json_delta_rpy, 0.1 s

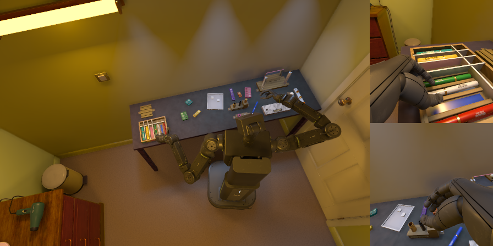R 450 -140 267, 0 82 -58, 100 0 0, 14, tips 13 26 104, 20 52 105, 5 52 106, -9 33 56, -18 33 50. L 233 620 35, 65 21 -73, 33 -94 2, 11, tips 13 -23 105, 12 -56 105, 5 -37 60, -8 -35 53, -18 -33 49. Base. Camera -444 238 1586, 45 11 -89, 7 -99 -8

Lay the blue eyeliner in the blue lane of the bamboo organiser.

{"left": {"position": {"x": -0.1, "y": 0.0, "z": 8.3}, "middle": {"middle_x": 0.0, "middle_y": -0.1, "middle_z": 1.9}}}
